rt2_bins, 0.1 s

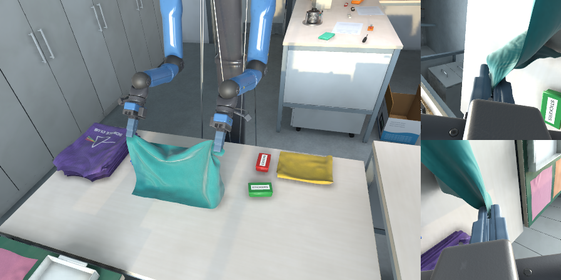R 635 -208 1056, 70 -1 -71, 71 -1 71, 3. L 634 164 1053, 71 -1 -71, -71 1 -71, 7. Base. Camera 1346 436 1713, -72 -30 -63, -32 94 -8

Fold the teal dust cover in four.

0 119 128 122 128 128 128 255 119 128 122 128 128 128 236 128 128 128
